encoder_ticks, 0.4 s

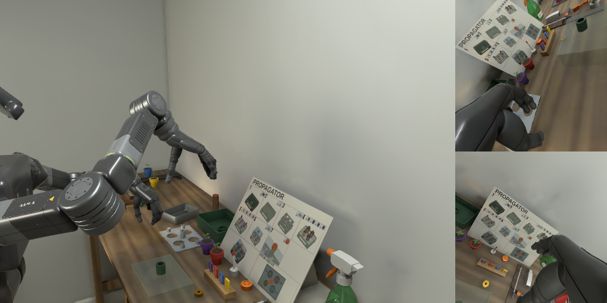R joints 108 34 -70 91 -105 96 -132, 526 -141 382, 0 0 -100, 100 9 0, 96, tips 15 -12 123, 21 106 124, 4 106 125, -13 107 122, -28 104 102. L joints 39 53 -30 124 62 -81 15, 425 210 117, -1 1 -100, -83 56 1, 40, tips 15 -19 124, 24 -74 125, 6 -75 125, -10 -40 66, -21 -39 60. Torso joints 310. Base. Camera 344 -1151 713, 27 93 -25, 96 -28 -1
3281,2436,1256,3079,857,3140,547,96,15,-12,123,21,106,124,4,106,125,-13,107,122,-28,104,102,2495,2652,1702,3454,2749,1130,2222,40,15,-19,124,24,-74,125,6,-75,125,-10,-40,66,-21,-39,60,310,0,0,2048

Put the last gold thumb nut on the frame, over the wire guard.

3281,2437,1257,3080,857,3140,548,96,15,-12,123,21,106,124,4,106,125,-13,107,122,-28,104,102,2637,2419,1561,3306,2707,1098,2127,40,15,-19,124,24,-74,125,6,-75,125,-10,-40,65,-21,-39,59,310,0,0,2048
